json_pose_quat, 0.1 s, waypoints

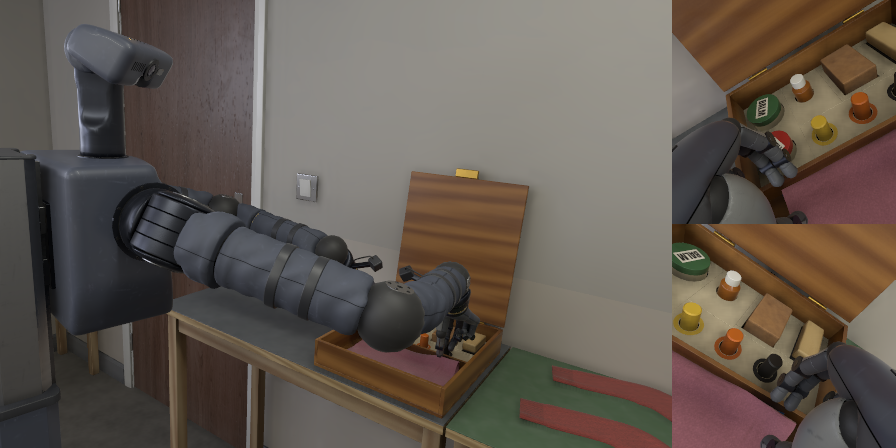R 628 -359 75, -1 11 -99, 98 18 1, 29, tips 15 25 124, 24 69 125, 6 69 125, -10 40 66, -21 39 60. L 593 -169 76, 3 -17 -98, -98 -17 0, 29, tips 15 -25 124, 24 -69 125, 6 -69 125, -10 -40 66, -21 -39 60. Base. Camera -266 -884 564, 69 69 -22, 71 -70 6
{"right": {"position": [0.628, -0.359, 0.075], "rotation": [0.041, -0.641, -0.766, -0.038], "gripper": 0.029, "thumb": [0.015, 0.025, 0.124], "index": [0.024, 0.069, 0.125], "middle": [0.006, 0.069, 0.125], "ring": [-0.010, 0.040, 0.066], "little": [-0.021, 0.039, 0.060]}, "left": {"position": [0.593, -0.169, 0.076], "rotation": [0.056, 0.763, -0.641, 0.070], "gripper": 0.029, "thumb": [0.015, -0.025, 0.124], "index": [0.024, -0.069, 0.125], "middle": [0.006, -0.069, 0.125], "ring": [-0.010, -0.040, 0.066], "little": [-0.021, -0.039, 0.060]}, "base": [0.000, 0.000, 0.000]}

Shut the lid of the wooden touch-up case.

{"right": {"position": [0.622, -0.359, 0.098], "rotation": [0.041, -0.641, -0.766, -0.036], "gripper": 0.033, "thumb": [0.015, 0.023, 0.124], "index": [0.024, 0.071, 0.125], "middle": [0.006, 0.072, 0.125], "ring": [-0.010, 0.041, 0.066]}, "left": {"position": [0.587, -0.162, 0.099], "rotation": [0.057, 0.762, -0.641, 0.069], "gripper": 0.033, "thumb": [0.015, -0.023, 0.124], "index": [0.024, -0.071, 0.125], "middle": [0.006, -0.071, 0.125], "little": [-0.021, -0.039, 0.058]}}
